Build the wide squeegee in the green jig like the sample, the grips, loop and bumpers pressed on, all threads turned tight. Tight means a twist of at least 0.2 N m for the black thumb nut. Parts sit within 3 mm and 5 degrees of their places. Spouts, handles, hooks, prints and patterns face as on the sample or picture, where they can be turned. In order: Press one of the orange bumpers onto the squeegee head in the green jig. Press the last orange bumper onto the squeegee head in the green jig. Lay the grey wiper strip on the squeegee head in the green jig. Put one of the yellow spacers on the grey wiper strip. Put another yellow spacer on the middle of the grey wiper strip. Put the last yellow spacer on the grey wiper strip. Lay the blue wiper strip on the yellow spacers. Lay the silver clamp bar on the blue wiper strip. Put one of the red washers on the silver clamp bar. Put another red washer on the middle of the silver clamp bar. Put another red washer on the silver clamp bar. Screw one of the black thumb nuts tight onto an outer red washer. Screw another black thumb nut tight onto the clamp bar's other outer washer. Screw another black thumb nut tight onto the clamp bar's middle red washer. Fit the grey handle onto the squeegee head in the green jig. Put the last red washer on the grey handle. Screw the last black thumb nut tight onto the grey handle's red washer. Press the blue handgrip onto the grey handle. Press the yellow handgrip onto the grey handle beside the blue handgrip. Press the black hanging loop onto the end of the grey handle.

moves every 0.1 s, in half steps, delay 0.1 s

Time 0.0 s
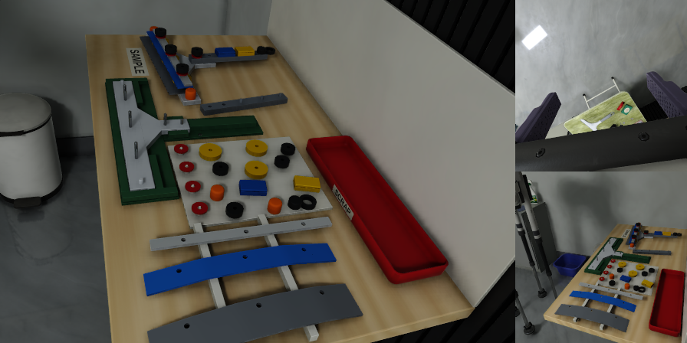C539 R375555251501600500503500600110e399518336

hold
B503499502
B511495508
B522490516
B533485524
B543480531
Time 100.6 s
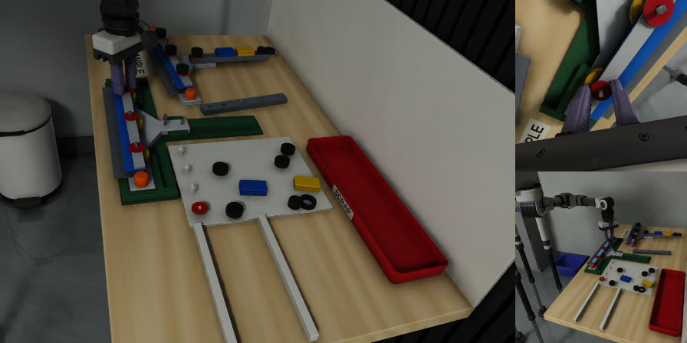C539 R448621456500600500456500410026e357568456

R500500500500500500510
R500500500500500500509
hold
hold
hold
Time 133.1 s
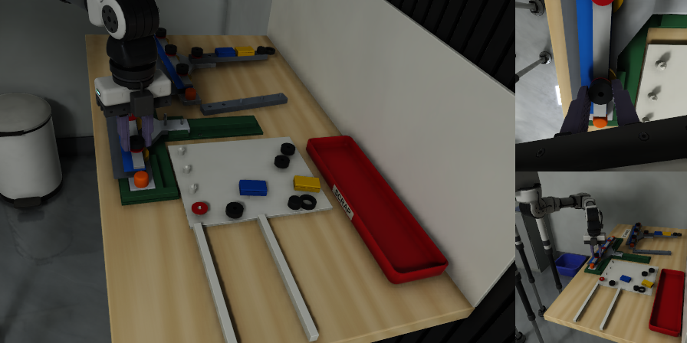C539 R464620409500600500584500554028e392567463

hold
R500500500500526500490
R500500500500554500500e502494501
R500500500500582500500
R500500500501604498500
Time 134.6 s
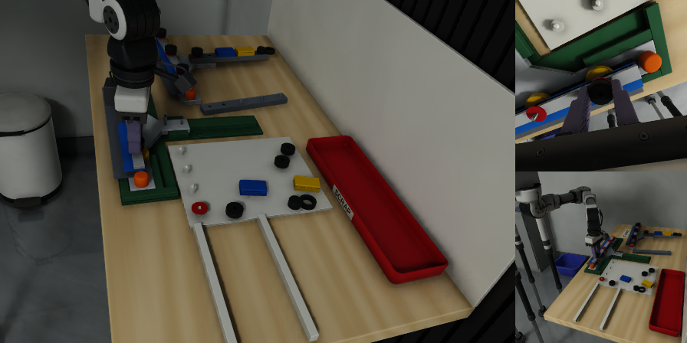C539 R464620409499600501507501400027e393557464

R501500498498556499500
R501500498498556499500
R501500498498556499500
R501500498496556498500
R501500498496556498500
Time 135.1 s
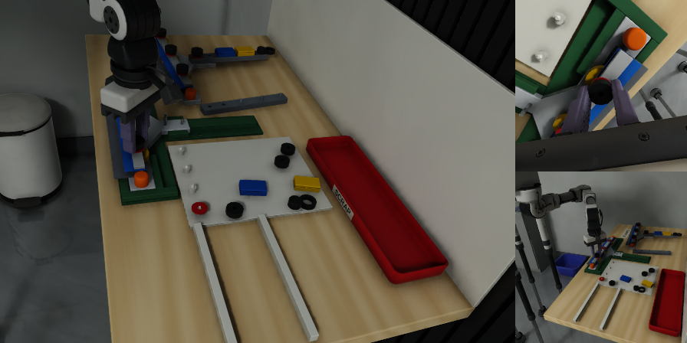C539 R464620409499600501455501410027e393555464

R499500497498556499500
R499500497498556499500
R499500497498556499500
R499500497498556499500
R499500497498556499500
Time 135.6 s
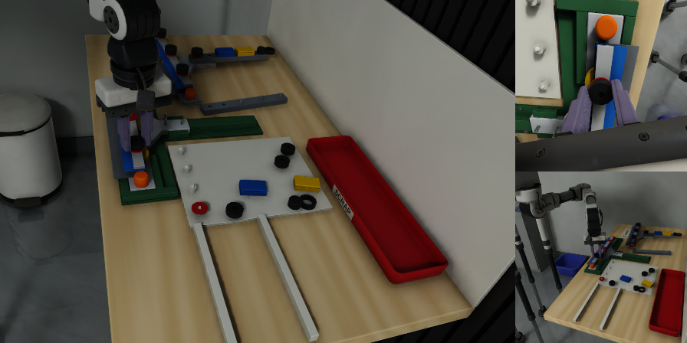C539 R464620409499600501417500444027e394553464

R499500497498556499500e498504499
R499500497498556499500
R499500497498556499500
R499500497498554499500
R499500497498542499500
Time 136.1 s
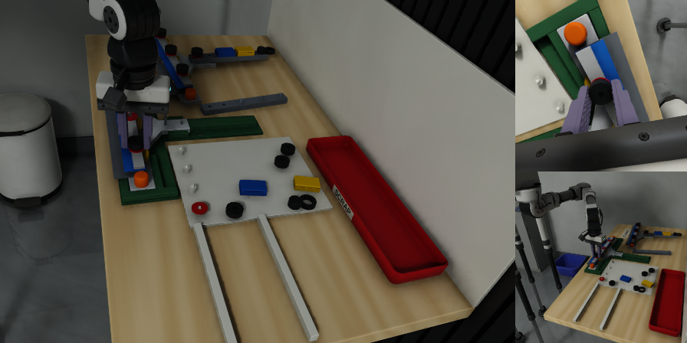C539 R464620409499600501400500493027e394552464

R499500497498528499500
R499500497498522499500
R499500497498520499500
R499500497498518499500
R499500497498518499500
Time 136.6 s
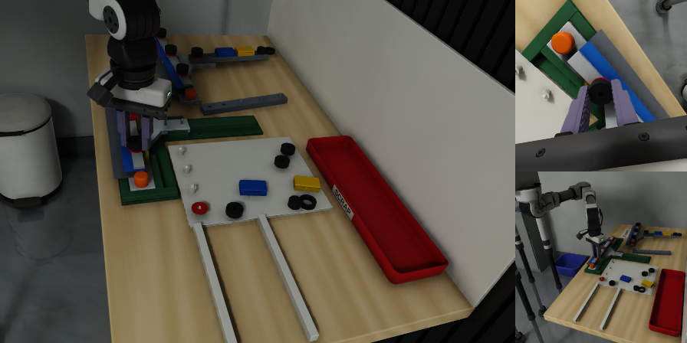C539 R464620409500600501401499517027e394551464

R499500497498520499500
R499500497498520499500
R499500497498520499500
R499500497498520499500
R499500497498520499500
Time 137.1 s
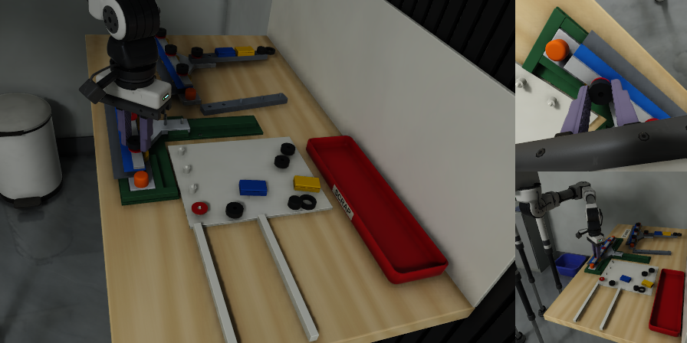C539 R464620409500600501406499534027e394550464

R499500497498520499500
R499500497498520499500
R499500497498520499500
R499500497498520499500
R499500497498520499500e496508500
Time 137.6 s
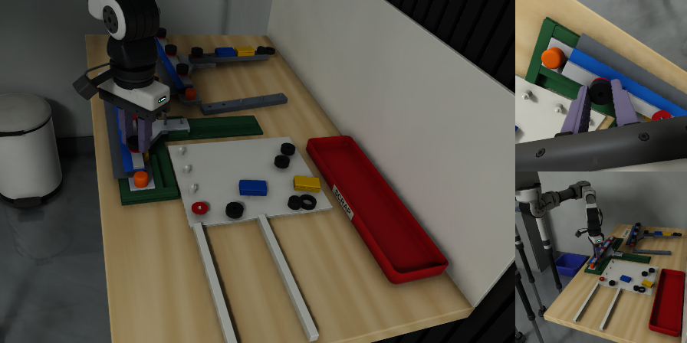C539 R464620409500600501413499549027e394549464

R499500497498520499500
R501500498498522499500
R501500498498536499500
R501500498498550499500
R499500497498556499500
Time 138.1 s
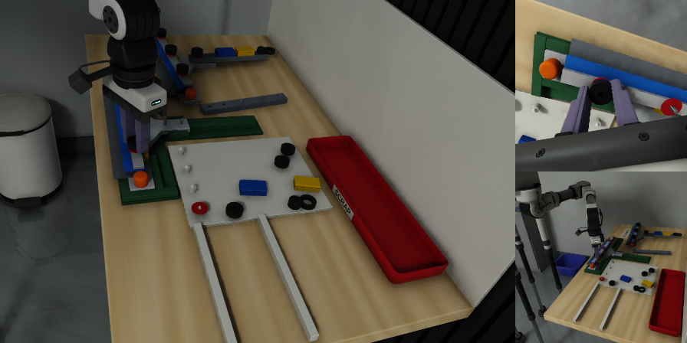C539 R464620409499600501428499570027e394550464

R499500497498554499500
R499500497499542497500
R501500498498528499500
R501500498498522499500
R501500498498522499500
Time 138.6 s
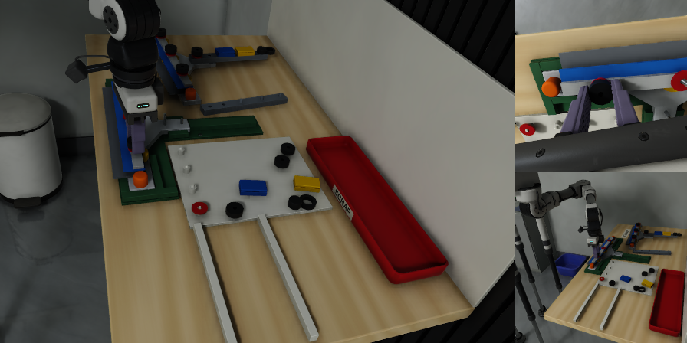C539 R464620409499600501458499591027e394548464

R501500498496520498500
R501500498496520498500
R501500498498520499500
R501500498498522499500
R501500498496522498500
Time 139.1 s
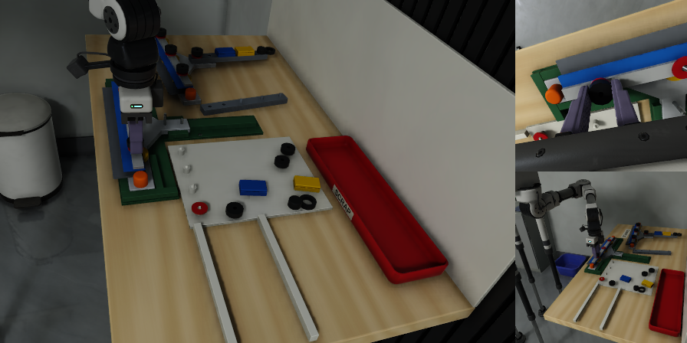C539 R464620409499600501474499597027e395547464

R501500498496520498500
R501500498498520499500
R501500498498522499500
R501500498496522498500
R501500498496522498500
